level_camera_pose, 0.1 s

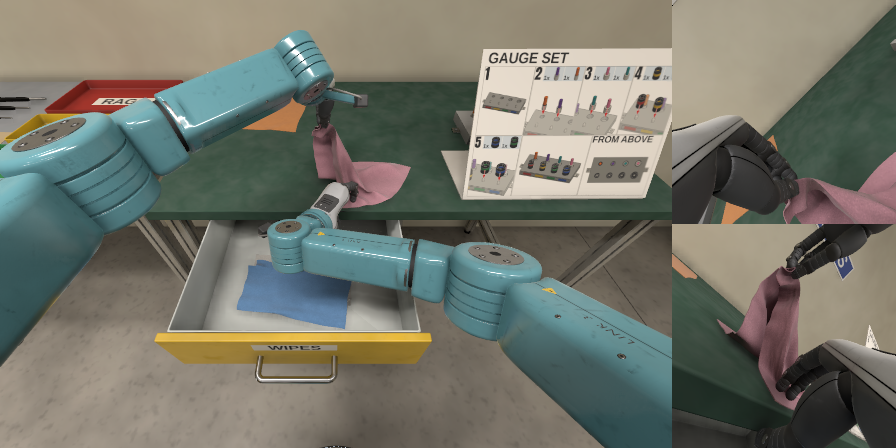R 15 465 453, 29 82 49, 42 -57 71, 45, tips 15 18 124, 21 77 125, 4 78 126. L -23 319 571, 1 97 25, -5 25 -97, 0, tips 15 -45 122, 18 -56 125, 3 -52 122. Base. Head 0 49. Camera 1312, 0 75 66, 100 0 0
R504616363529582549542443571045t500500500i500500500m500500500 L494580393501597525495525403000t500500500i500500500m500500500 B500500500 E500500

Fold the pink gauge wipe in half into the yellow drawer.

R504617363529581550541442570040t500503500i500498500m500497500 L494580391t504478489i501517493m501504498
